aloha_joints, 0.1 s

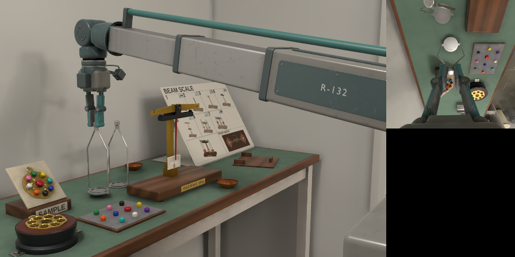R joints 5 99 204 206 0 -99 83, 905 -75 207, 0 0 -100, -100 -4 0, 14. Torso joints 626. Base. Camera -23 765 385, 58 -80 -16, -81 -59 0
[0.089, 1.730, 0.204, 0.206, 0.004, -1.733, 1.446, 0.14, 0.626, 0.000, 0.000, 0.000]

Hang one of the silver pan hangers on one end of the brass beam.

[0.107, 1.774, 0.189, 0.191, 0.004, -1.778, 1.446, 0.00, 0.626, 0.000, 0.000, 0.000]
